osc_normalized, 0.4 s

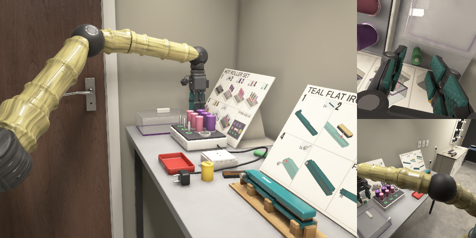R 830 -613 948, 0 0 -100, 88 47 0, 44. Camera -579 -791 1240, 96 18 -23, 18 -98 1

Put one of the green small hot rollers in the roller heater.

[-0.002, -0.003, -0.112, 0.000, 0.000, 0.000, 0.22]
